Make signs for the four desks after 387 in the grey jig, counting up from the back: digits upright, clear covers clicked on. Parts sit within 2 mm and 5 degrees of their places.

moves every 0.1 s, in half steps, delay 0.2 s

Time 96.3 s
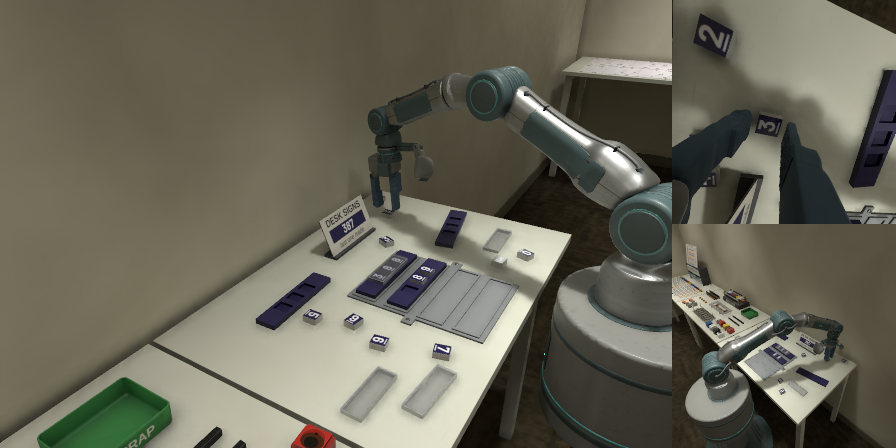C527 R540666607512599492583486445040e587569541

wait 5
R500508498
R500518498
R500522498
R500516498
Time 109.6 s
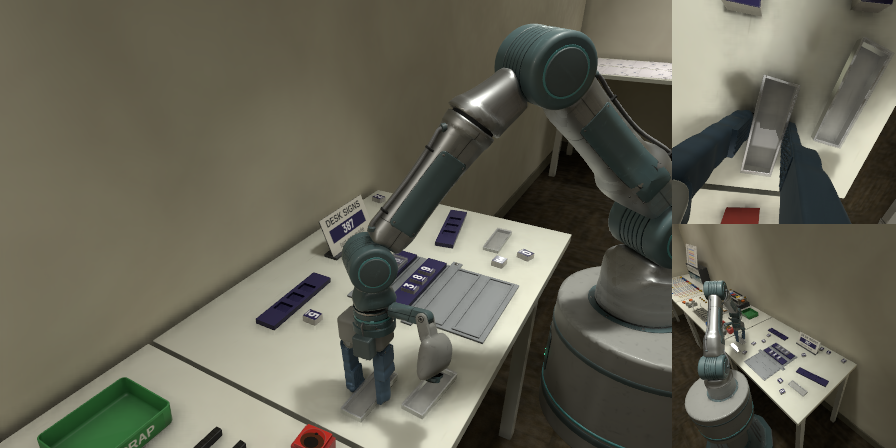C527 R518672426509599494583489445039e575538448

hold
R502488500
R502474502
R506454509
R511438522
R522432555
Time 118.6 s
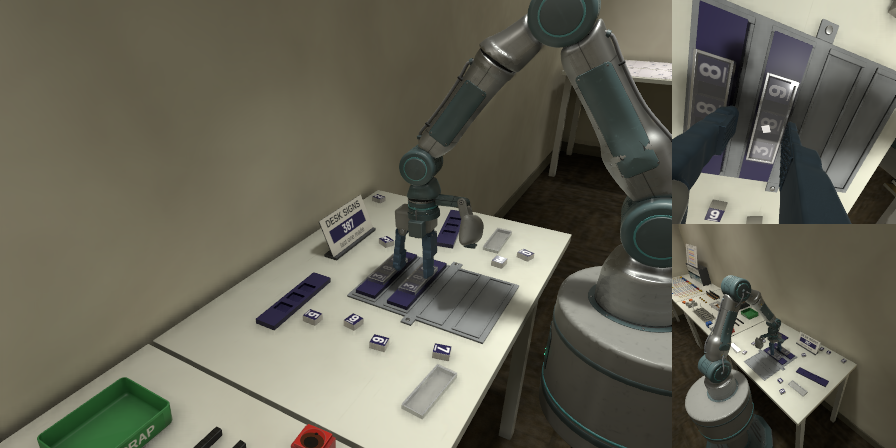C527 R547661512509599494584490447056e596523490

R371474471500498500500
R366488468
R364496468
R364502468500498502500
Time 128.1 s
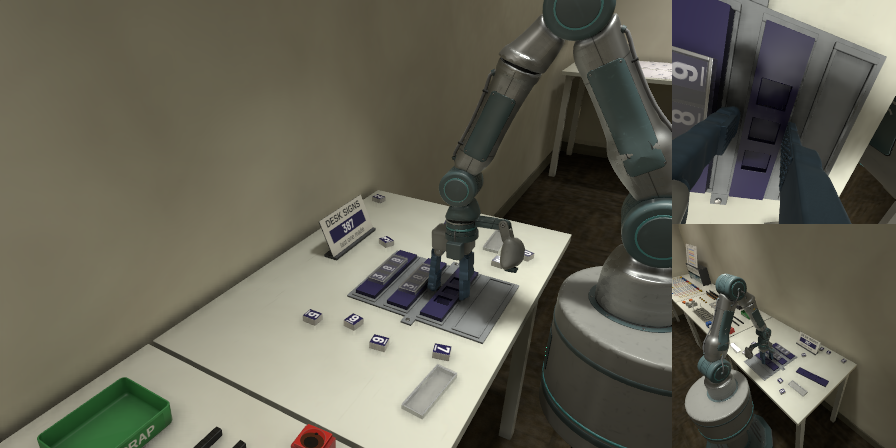C527 R567671501508600494584490446054e599521488

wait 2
R503488497
R503474497
R507452503500508500500
R513436514500518500500
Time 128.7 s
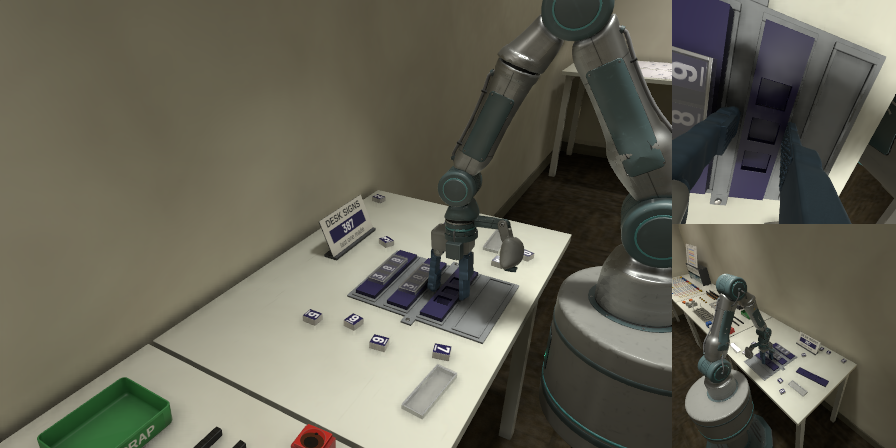C527 R567669501508599494584490446054e601520487

R528436533500544498500
R542448550498570498500
R550468563498588498500
R556484568498594498500
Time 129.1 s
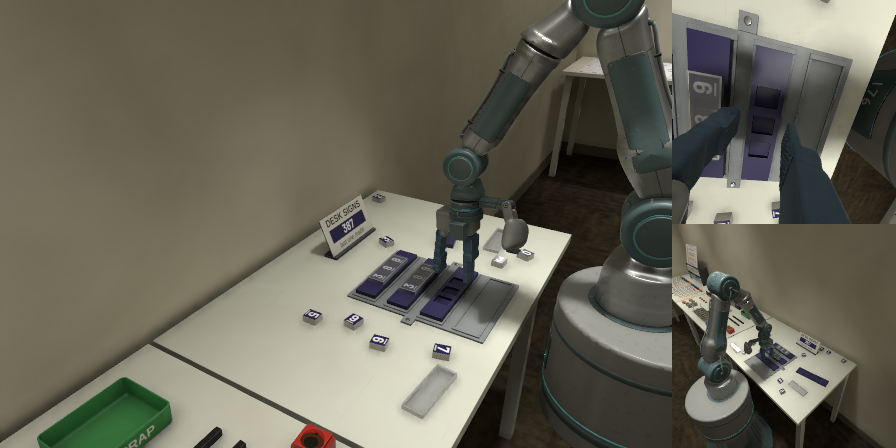C527 R571658506507599492570489429054e614514485

R558494569500596498500
R558500571500596498500
R558508569500596498500
R554518568500594498500
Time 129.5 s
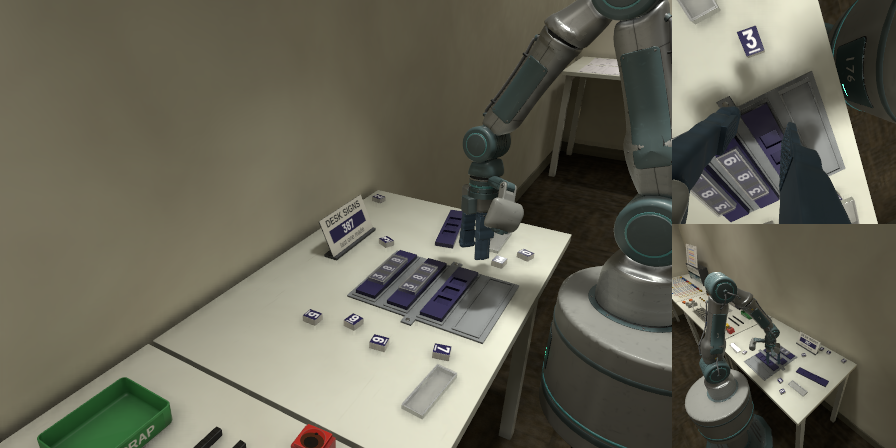C527 R582655520500599487510487401054e622513490

R547530557500582498500
R538538545500564498500
R524540527502540500500
R513534514502520500500
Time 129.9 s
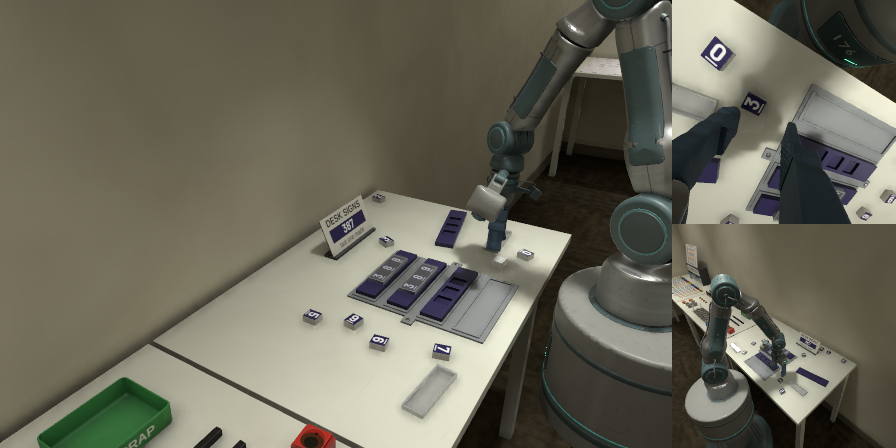C527 R593659533493599487450485414054e624515500

R505524503502508500500
R502512500
R502504498
hold
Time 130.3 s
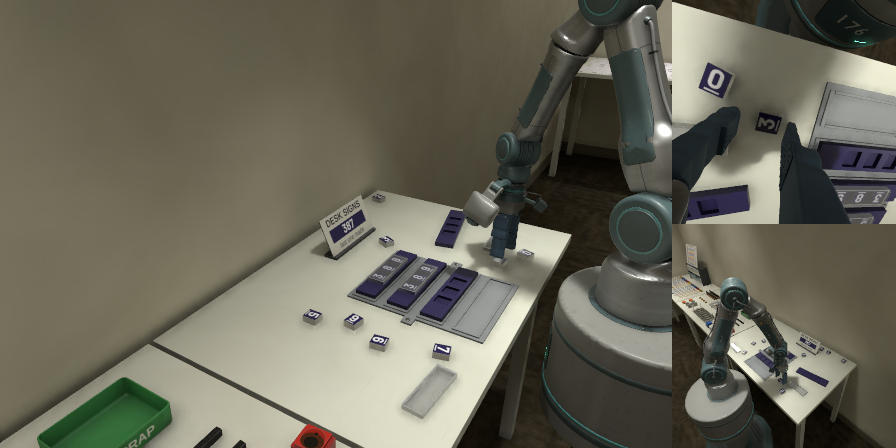C527 R595666536491599489438485423054e623518505

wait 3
R500498498
hold
R499498496
hold
R500498498
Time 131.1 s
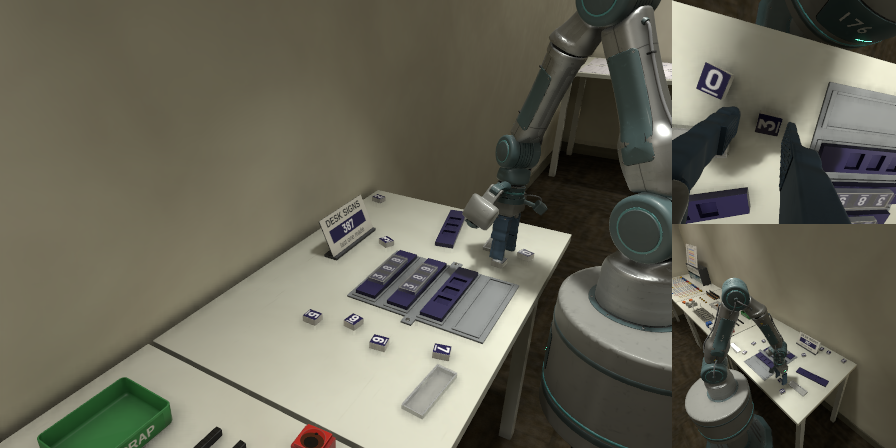C527 R595666536491599489439486422054e622518505

hold
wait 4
R502508498500500500486
R504518499
R504522499
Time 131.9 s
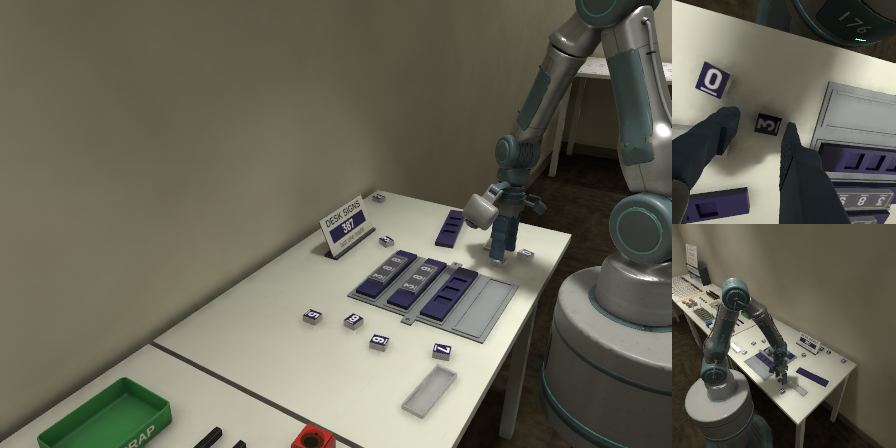C527 R595667536491599489439486422053e622518506

R502516500
R500510498
hold
R502500498
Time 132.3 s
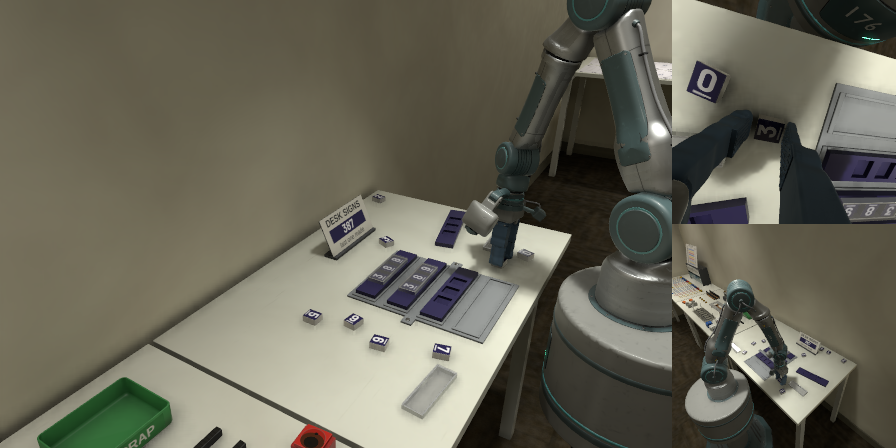C527 R595671536491599489439486422040e620520509

hold
hold
hold
R500498500500500500483
R502498500
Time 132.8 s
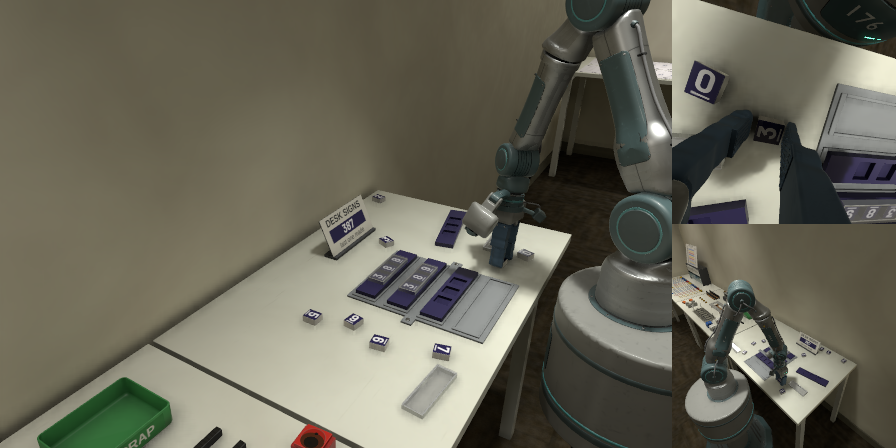C527 R596671536491599489439486422040e620520509

R502498500
R502498500
hold
R502498500
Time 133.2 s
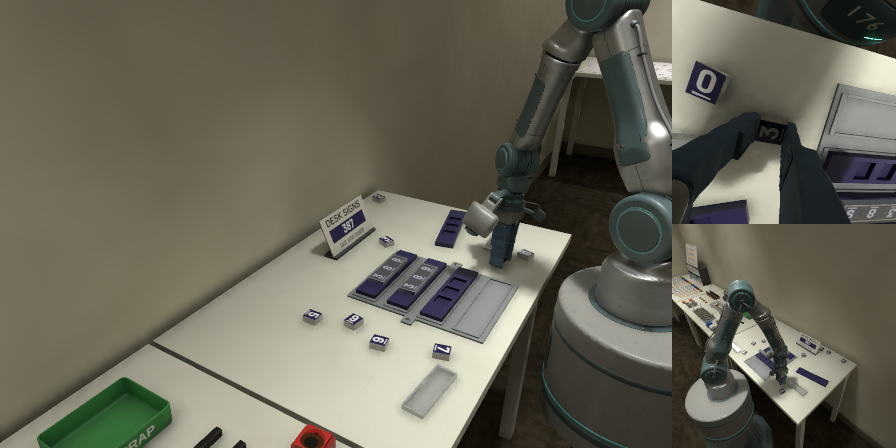C527 R596671536491599489439486422030e620520510

R502498500500500500490
hold
hold
hold
hold
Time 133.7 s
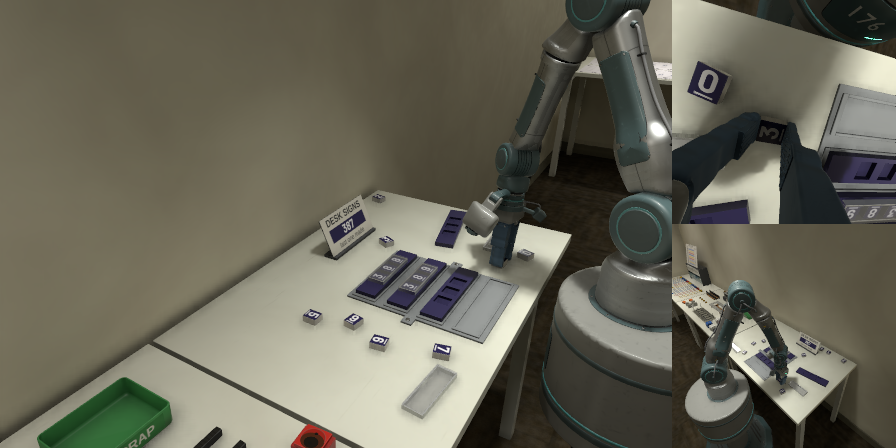C527 R596671537491599489439486422030e620521510

R500488498
R499472496
R493450487502490500500
R483434477502476500500
R463434453502452502500
R444446432502428502500
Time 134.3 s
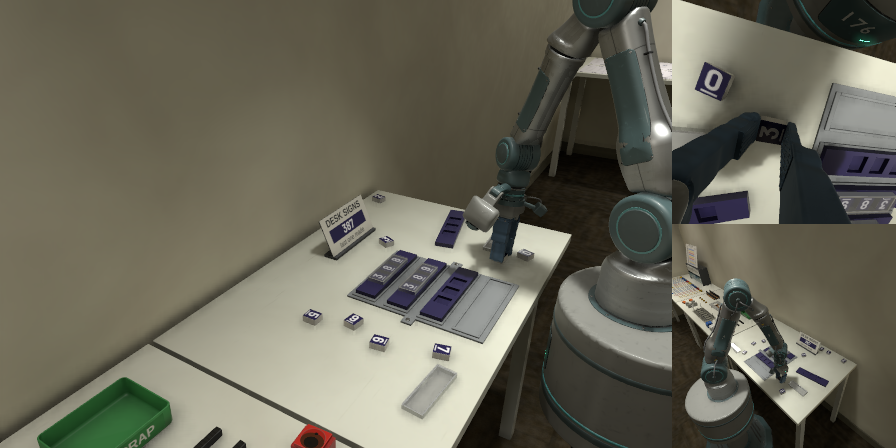C527 R595664535492599489442486419030e624516501

R433466416505412503500
R428484411503406503500
R427496409501404506500
R428500411499402506500
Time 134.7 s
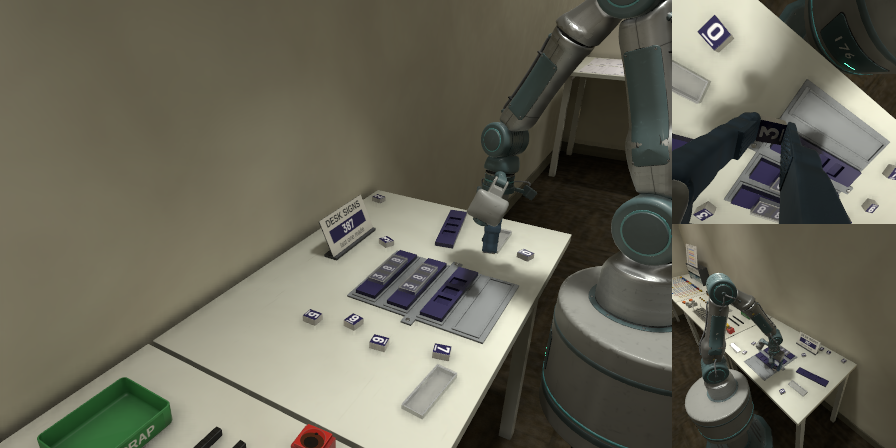C527 R583655521497599490491490401030e622513488

R428508411499404506500
R430516415499408506500
R441528425497420507500
R454534440497436505500
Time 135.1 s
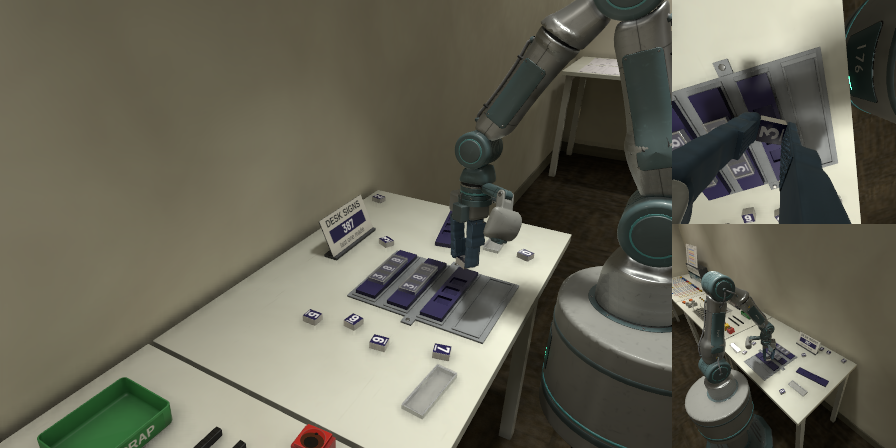C527 R568656503501600491556492418030e614514483

R472536463497460505500
R486532483498480502500
R497522495498494502500
R502514500
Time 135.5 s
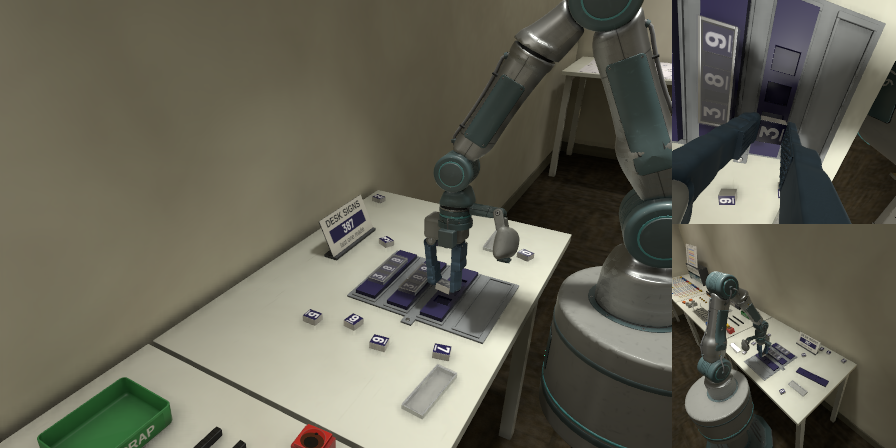C527 R559663493503600491584493446030e604518482

hold
R502500500
hold
hold
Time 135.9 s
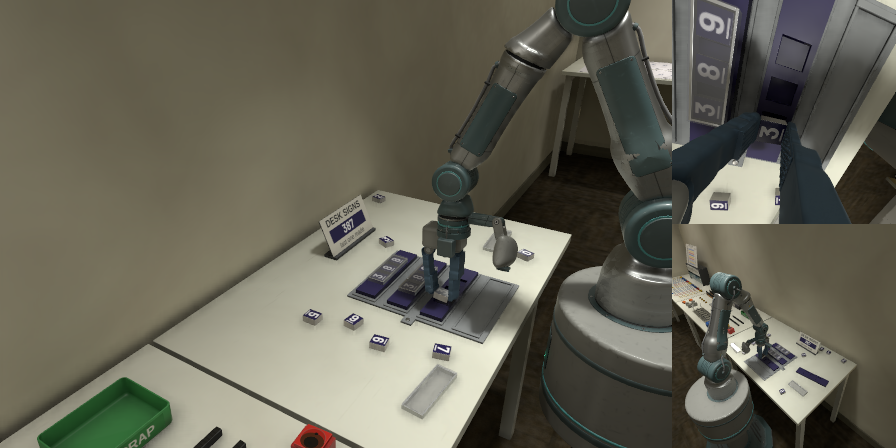C527 R559666493502600490585493447030e602519483

hold
hold
R502498502
hold
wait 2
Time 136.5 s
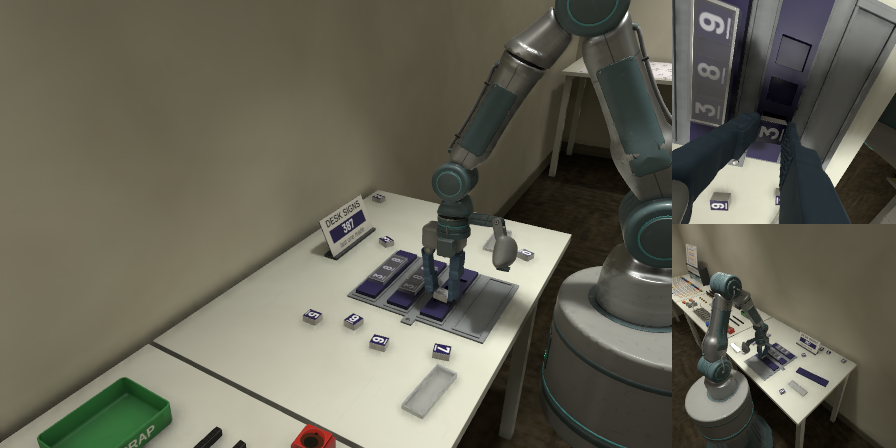C527 R559666493502600490584493447030e602519483

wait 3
R502504502500500498500
R502508502
R502508502
R504504501
R506500501
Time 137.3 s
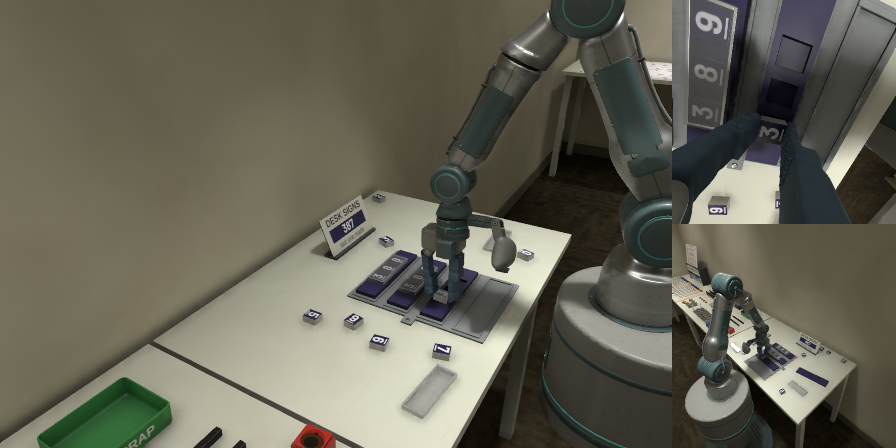C527 R559667493503599490584492447030e600520484

R506498501
R506498501500500498500
R506500501499500496500
R502500500500500492500
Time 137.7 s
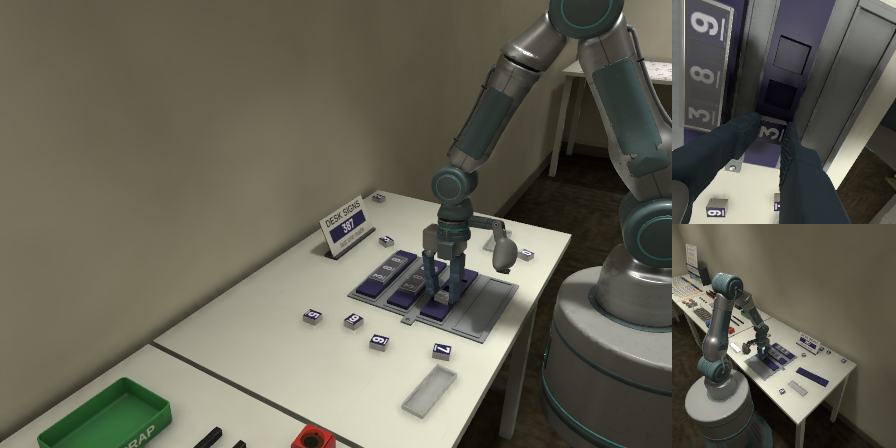C527 R560667493503599490584492447030e600520484

R502502500502500489500
R500504500504500489500
R498504500504500491500
hold
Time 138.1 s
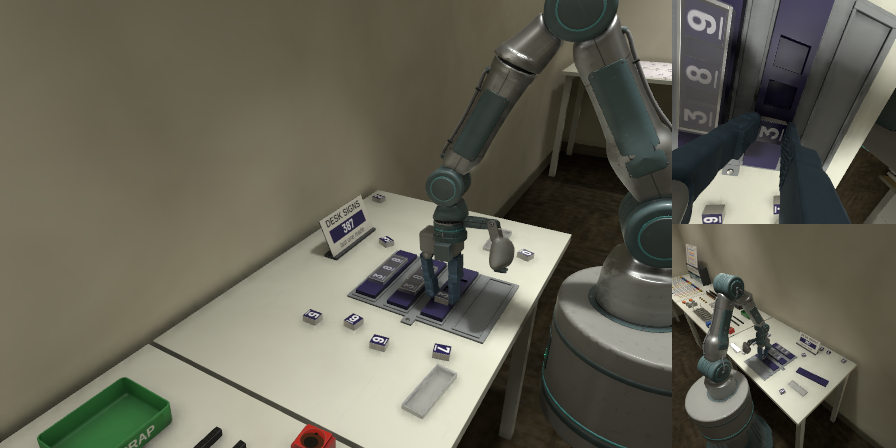C527 R560668493510599491584487447030e597521484

R500500500500500498500
R502500500
hold
hold
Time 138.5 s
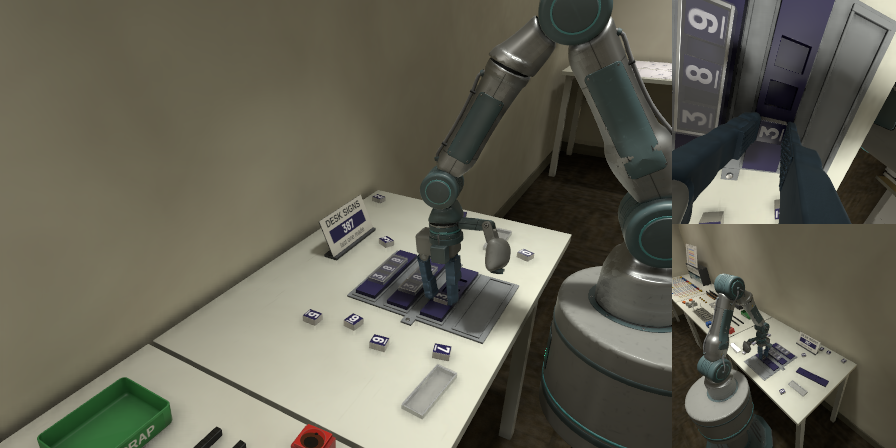C527 R559668493512599492583485447030e596522483

hold
R502500500500500498510
hold
hold
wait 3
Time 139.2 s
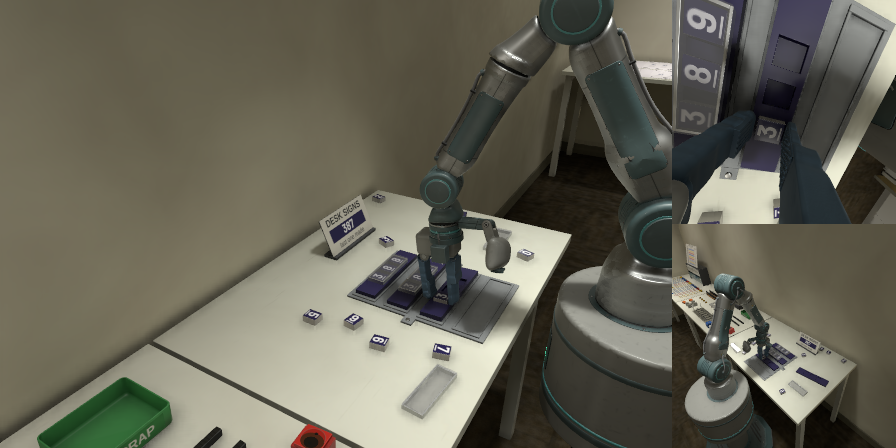C527 R559668493513599492583485447040e595522484

hold
hold
R504488499
R503476497
R496460491500498502500
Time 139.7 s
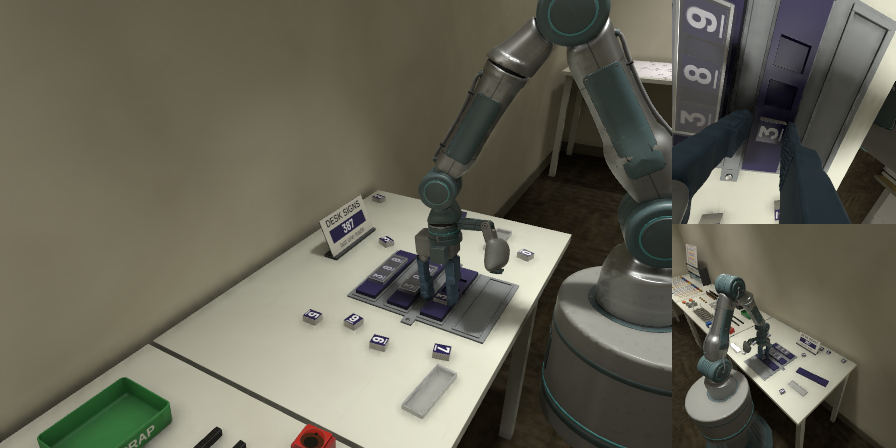C527 R559668493513599492583484447040e596522483

R482450481
R456448458500494500500
R433456437500492500500
R415472420500490500500
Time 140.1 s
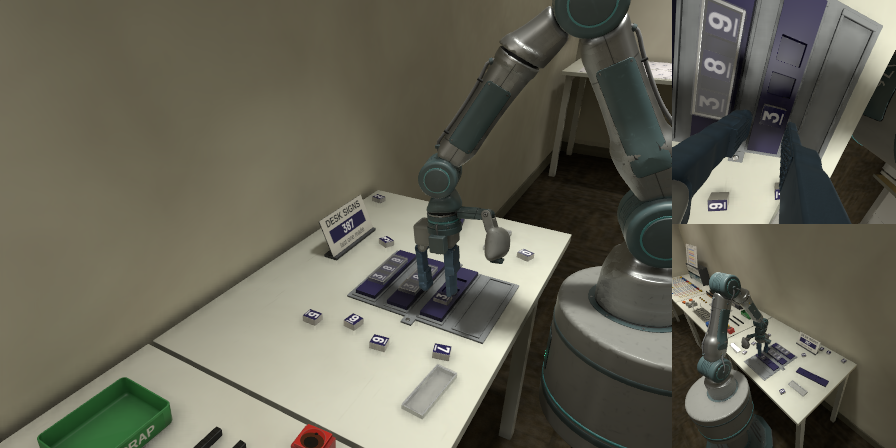C527 R555659489513599492584485448040e601519479

R410488413500488502500
R407506412498488502500
R412518417498490502500
R430530433498492502500
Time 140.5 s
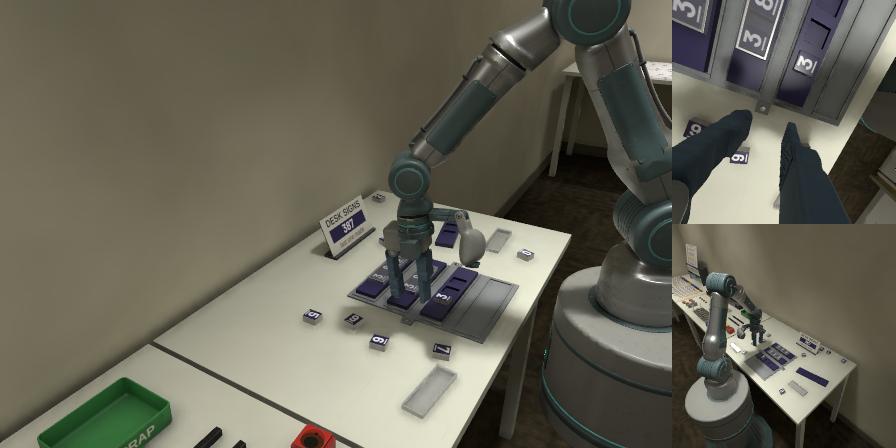C527 R537656472513599494588486455040e592522471

R449536452498494502500
R471534471498496502500
R487528486
R497518495
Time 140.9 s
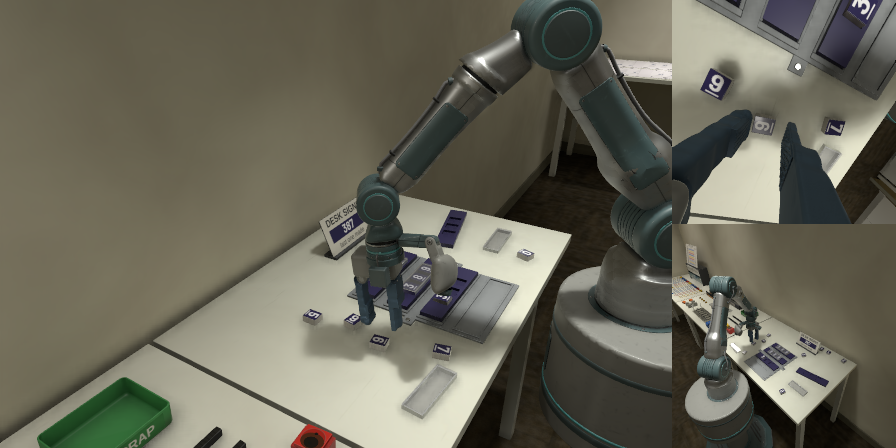C527 R525663461513599495590486459040e582530466

R500510500
R500504500
hold
hold
